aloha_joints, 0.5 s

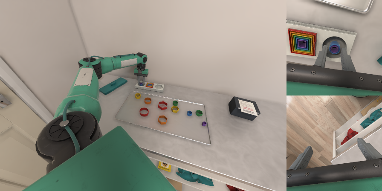R joints 145 80 -123 117 -73 105 -144, 430 -444 266, 0 0 -100, 0 100 0, 110. L joints 87 67 -95 66 92 -83 32, 610 642 41, -1 0 -100, -55 84 1, 32. Torso joints 551. Base. Head 48 41. Camera 111 63 551, 51 56 -66, 74 -67 0
[1.513, 1.175, -1.653, 1.149, 1.606, -1.445, 0.551, 0.29, 2.527, 1.395, -2.151, 2.039, -1.268, 1.826, -2.505, 1.00, 0.551, 0.000, 0.000, 0.000, 0.836, 0.712]

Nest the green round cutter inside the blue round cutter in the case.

[1.561, 1.156, -1.653, 1.348, 1.589, -1.489, 0.770, 0.47, 2.525, 1.396, -2.153, 2.041, -1.271, 1.823, -2.505, 1.00, 0.553, 0.000, 0.000, 0.000, 0.835, 0.712]
